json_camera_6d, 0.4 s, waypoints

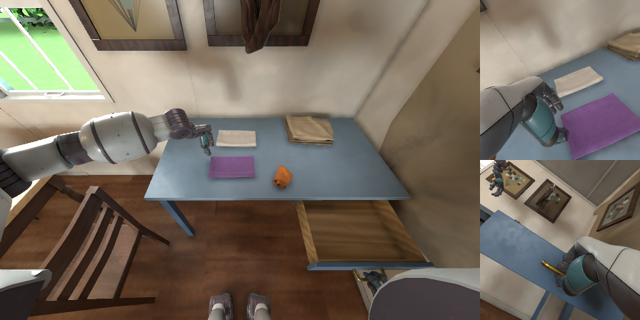R 547 499 678, 0 -25 97, 0 -97 -25, 0, tips 21 54 151, 30 66 154, 6 64 152. L -152 -61 794, 20 68 71, 2 72 -70, 44, tips 21 -26 153, 30 -90 155, 6 -90 155. Base. Head 0 50. Camera 1544, 0 -64 -77
{"right": {"position": [0.547, 0.499, 0.678], "rotation": [-1.000, 0.002, -0.001, -0.002, -0.968, -0.250], "gripper": 0.000, "thumb": [0.021, 0.054, 0.151], "index": [0.030, 0.066, 0.154], "middle": [0.006, 0.064, 0.152]}, "left": {"position": [-0.152, -0.061, 0.794], "rotation": [0.979, -0.154, -0.136, 0.016, 0.719, -0.695], "gripper": 0.044, "thumb": [0.021, -0.026, 0.153], "index": [0.030, -0.090, 0.155], "middle": [0.006, -0.090, 0.155]}, "base": [0.000, 0.000, 0.000], "head": [-0.001, 0.873]}

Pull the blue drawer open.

{"right": {"position": [0.547, 0.499, 0.671], "rotation": [-1.000, 0.004, 0.000, -0.004, -0.969, -0.249], "gripper": 0.000, "thumb": [0.020, 0.052, 0.150], "index": [0.031, 0.068, 0.154], "middle": [0.006, 0.065, 0.152]}, "left": {"position": [-0.152, -0.061, 0.794], "rotation": [0.979, -0.154, -0.136, 0.016, 0.718, -0.695], "gripper": 0.044, "thumb": [0.021, -0.026, 0.153], "index": [0.030, -0.090, 0.154], "middle": [0.006, -0.090, 0.155]}, "base": [0.000, 0.000, 0.000], "head": [0.000, 0.873]}
